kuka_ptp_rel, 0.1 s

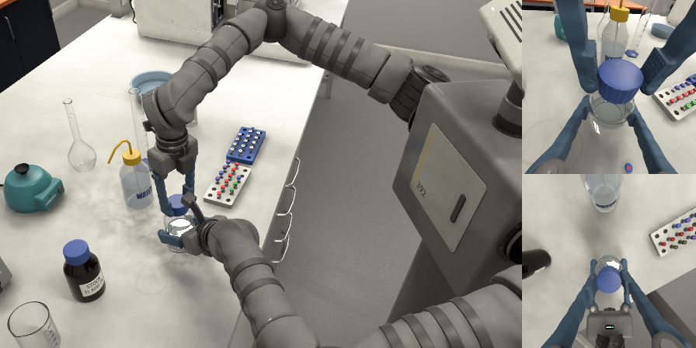R joints 110 38 -116 92 133 -92 127, 573 -218 141, 0 0 -100, -78 -62 0, 44. L joints 72 10 -95 88 -149 38 -151, 575 -220 50, 41 -71 -57, -87 -50 0, 67. Camera 564 518 860, -18 -73 -66, -98 19 5

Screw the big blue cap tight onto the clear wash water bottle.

R: GRIP(60.4)
L: GRIP(57.5)
